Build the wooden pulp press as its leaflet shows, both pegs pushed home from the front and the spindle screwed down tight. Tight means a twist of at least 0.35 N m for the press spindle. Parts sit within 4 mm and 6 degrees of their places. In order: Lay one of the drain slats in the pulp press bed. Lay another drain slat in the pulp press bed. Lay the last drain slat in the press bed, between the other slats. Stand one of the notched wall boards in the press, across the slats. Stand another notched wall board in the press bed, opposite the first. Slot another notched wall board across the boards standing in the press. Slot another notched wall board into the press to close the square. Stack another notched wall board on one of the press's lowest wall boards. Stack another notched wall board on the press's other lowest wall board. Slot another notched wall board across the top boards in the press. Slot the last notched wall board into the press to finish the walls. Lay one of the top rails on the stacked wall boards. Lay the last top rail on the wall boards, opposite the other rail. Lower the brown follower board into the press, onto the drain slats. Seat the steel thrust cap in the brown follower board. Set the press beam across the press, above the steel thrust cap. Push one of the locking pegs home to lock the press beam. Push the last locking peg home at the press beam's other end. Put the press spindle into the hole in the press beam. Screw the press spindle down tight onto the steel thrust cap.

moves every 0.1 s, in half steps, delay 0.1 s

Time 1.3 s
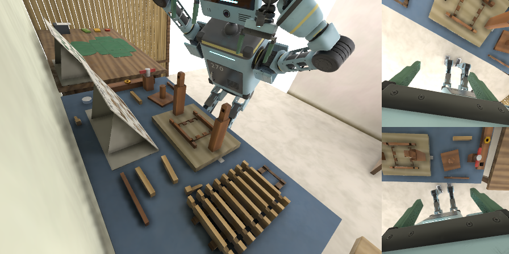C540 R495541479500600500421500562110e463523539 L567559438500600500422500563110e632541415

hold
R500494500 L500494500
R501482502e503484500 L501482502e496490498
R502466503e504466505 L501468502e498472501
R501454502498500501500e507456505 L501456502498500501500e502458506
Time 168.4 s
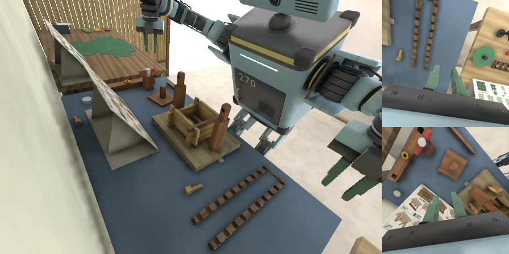C540 R461574462499600504600501496028e484540530 L577573297500600500561499421026e649548299

R506502512503536500500
R506502512503536500500e507496508
R504502511503536500500e505498506
R504502511501536498500e502508504
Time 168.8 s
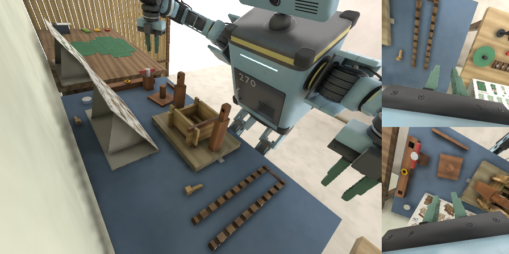C540 R462574464501600506595501468028e485540532 L577573297500600500561499421026e649548299

R506504512501536498500e502514507
R506502512503536500500e504506505
R506502512504536498500
R506502512502536497500
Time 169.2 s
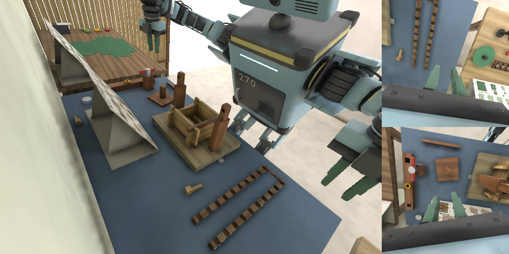C540 R464575467505600507580501440028e486542533 L577573297500600500561499421026e649548299

R506504512501536498500
R506504512501536498500
R506504509501536498500
R506504509501536498500
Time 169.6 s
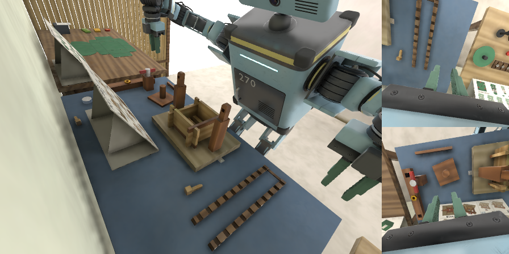C540 R465575470507600506563500422028e487544535 L577573297500600500561499421026e649548299

R507504510502536497500
R507504510502534497500
R506504509501536498500
R506504509501536498500
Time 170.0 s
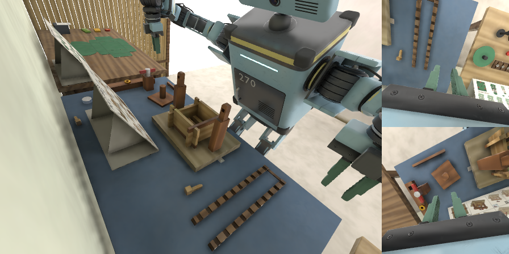C540 R466576472511599505536501407028e489546537 L577573297500600500561499421026e649548299

R504504511501536498500
R504504511501536498500
R506506509500536497500
R506506509500536497500
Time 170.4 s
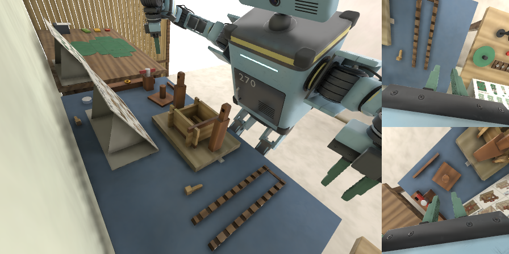C540 R467577474513599502512501401028e491548539 L577573297500600500561500421026e649548299

R506506509500536497500
R506506509500536497500
R506506509500536497500
R504504508500536497500
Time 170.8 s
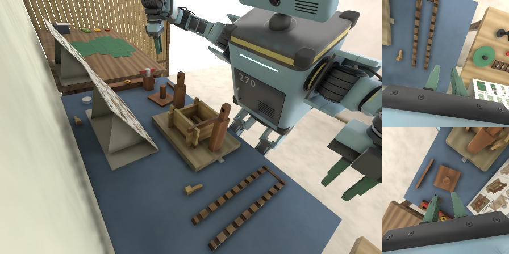C540 R469579476515599498484501401028e494550542 L577573297500600500561500421026e649548299

R504506508500536497500
R504506508500536497500
R504506508500536497500
R504506508500536497500
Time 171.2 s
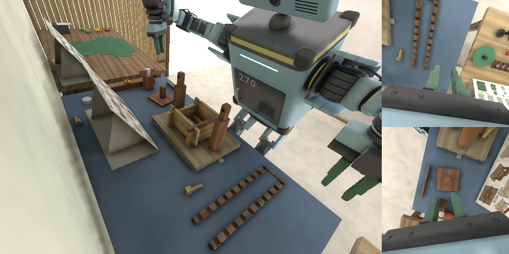C540 R469580478516598493457501410028e497553544 L577573297500600500561500421026e649548299

R504508508500536497500
R504508508498536499500
R504506508498536499500
R504506508498536499500
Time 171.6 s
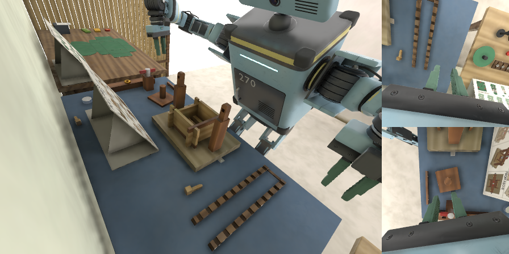C540 R470581480515598488433501425028e500555547 L577573297500600500561500421026e649548299

R504512511498534499500
R512530527498524499500
R521550548498514499500
R525568559
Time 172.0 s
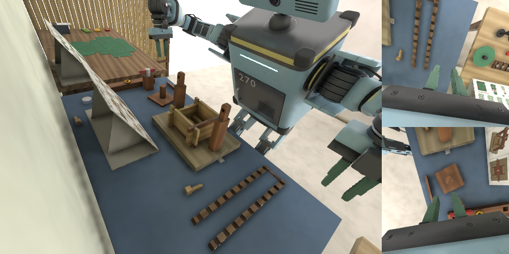C540 R473588486513598484420501440028e510560553 L577573297500600500561500421026e649548299

R527582560
R527588558
R525592554503500500500
R521594548
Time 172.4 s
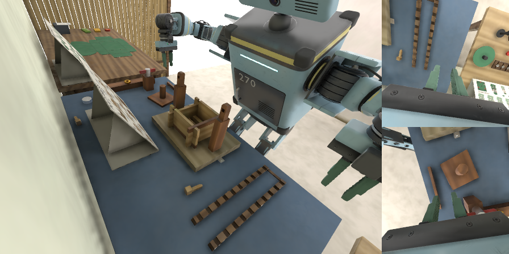C540 R479607498513598484420501440028e527566560 L577573297500600500561500421026e649548299

R521594546
R519594542e547508508
R515594534e536514505
R509582522e519510502
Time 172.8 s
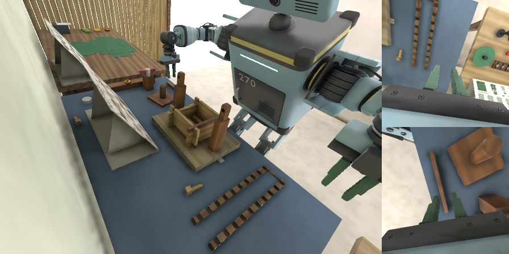C540 R483629507514598484420501440028e537567562 L577573297500600500561500421026e649548299

R504562511e503504500
R501532506
hold
R500500500
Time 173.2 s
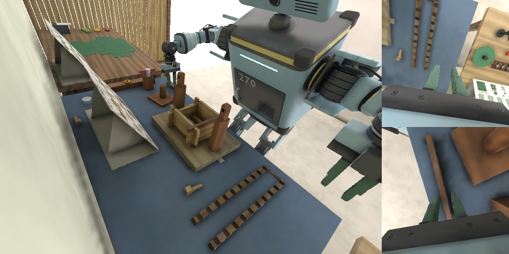C540 R483637509513598484420501440028e538568561 L577573297500600500561499421026e649548299

hold
R501502498
R506512495
R514526491500498500500
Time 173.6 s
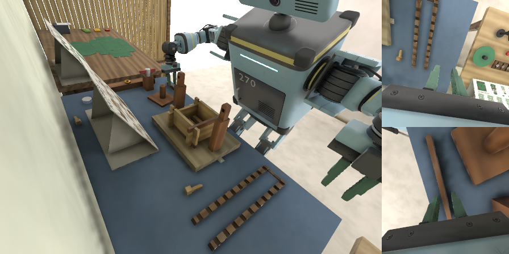C540 R484638509513598484420501440028e538568562 L577573297500600500561499421026e649548299

R512532494
R504528498
R500516500
Re503506500
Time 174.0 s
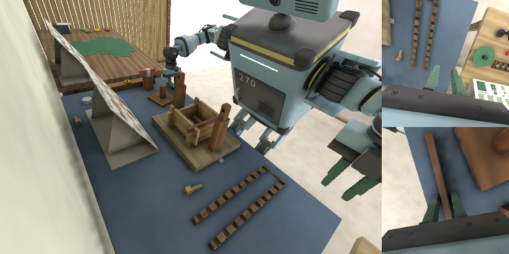C540 R486644508514598484420501439028e537568561 L577573297500600500561499421026e649548299

hold
hold
R499502502500500500472
hold
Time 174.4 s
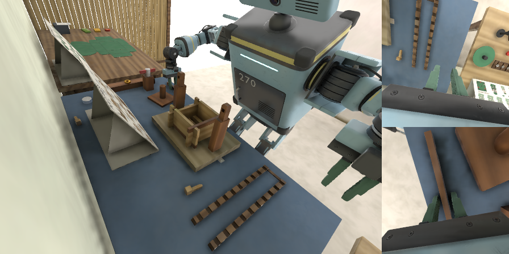C540 R485644508513598484420501439020e537568561 L577573297500600500561500421026e649548299

hold
hold
hold
hold
R501466496
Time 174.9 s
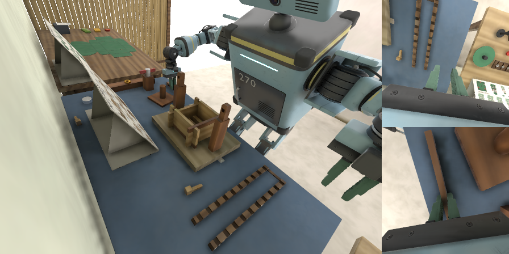C540 R485644508513598484420501439011e537568561 L577573297500600500561500421026e649548299

R502430487e510496503
R506410472e503494502
R507406458e486494499
R509408444e468494496
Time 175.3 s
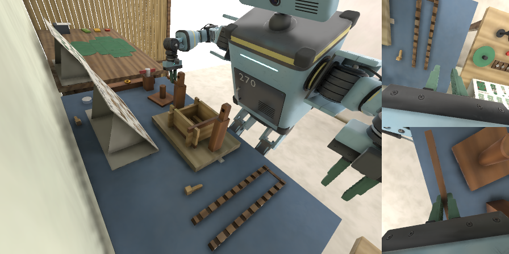C540 R487626502513598485420501440011e537567562 L577573297500600500561499421026e649548299

R510412437498498499500e454496491
R511424438498486499500
R512436441498474499500
R511442446498466499500
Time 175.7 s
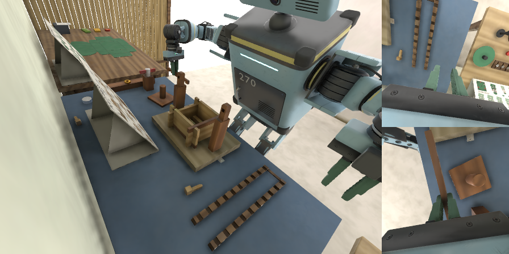C540 R489607488515598486429501429011e526565559 L577573297500600500561499421026e649548299

R510442447498464499500
R510444447500464500500
R511446448500464500500
R511444448498464499500
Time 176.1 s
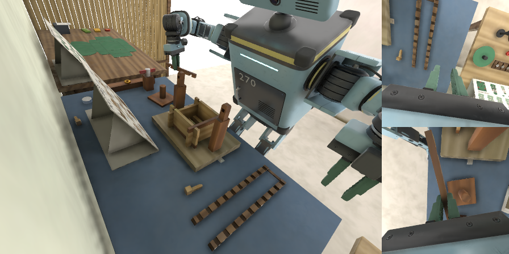C540 R491596478518598490449501414011e510559553 L577573297500600500561499421026e649548299

R510444447498464499500
R509448444498464499500
R511452443500464500500
R513456440500464500500
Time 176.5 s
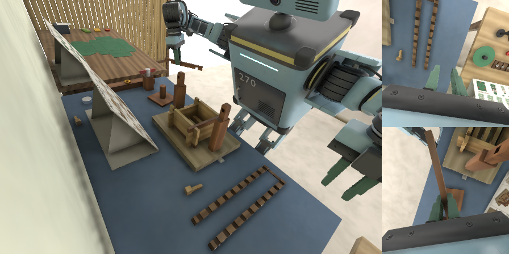C540 R494585466520598496475501403011e494550542 L577573297500600499561499421026e649548299

R513460437500464497500
R512464434500464497500e445450426
R512470431498464499500
R513476430499464502500
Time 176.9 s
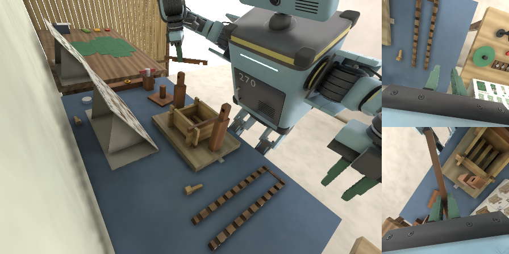C540 R496576451522598502503501400011e481540526 L577573297500600500561499421026e649548299

R514484428500464500500
R513492427498464499500
R513500427498464499500
R513510427500464500500
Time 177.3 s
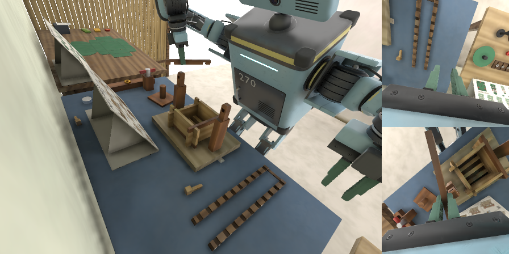C540 R499574435521598507531501405011e473533506 L577573297500600499561499421026e649548299

R513520430500464500500e481486416
R511536438497464500500
R508552446497466500500
R506570459500476500500
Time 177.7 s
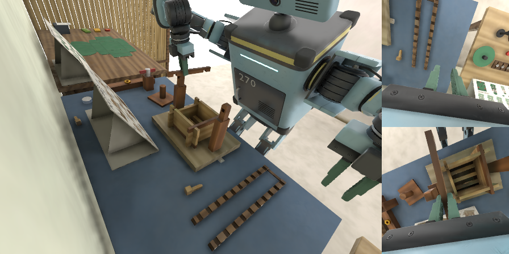C540 R502582421518598512556500417011e469533488 L577573297500600500561499421026e649548299

R503586470500486500500
R503596482
R500596493e494538488
R500574500e496530495
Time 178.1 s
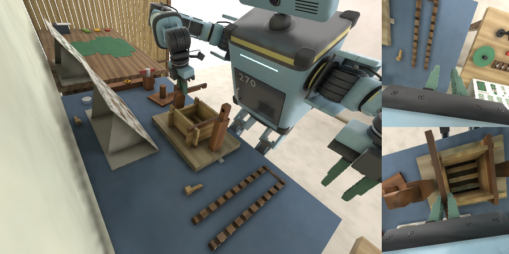C540 R503603416518597514561500421011e467542481 L577573297500600500561499421026e649548299

R500548500e498520496
R500524500e498514499
R500506500e500502500
hold
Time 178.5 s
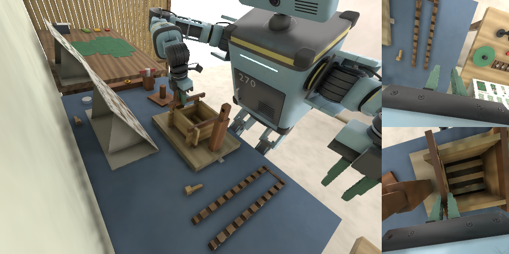C540 R503609416517598514561500420011e467545481 L577573297500600500561499421026e649548299

hold
R500502500500498500500
R501504498
R504508498
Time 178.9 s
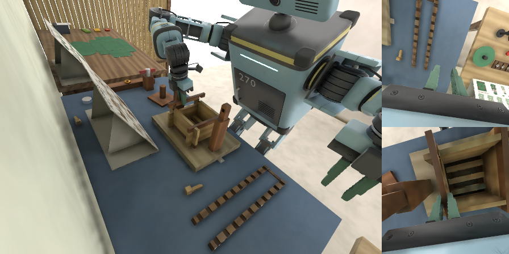C540 R503610416517598513561500421011e467545481 L577573297500600500561499421026e649548299

R506510499
R503510500499500502500
R500510500
R499512502
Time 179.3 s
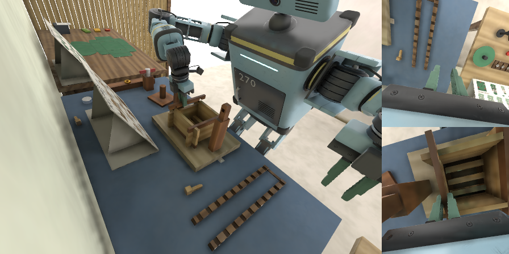C540 R504612416516598513561500421011e467546480 L577573297500600500561499421026e649548299

R500512500
R500510500
R500510500
R500512500
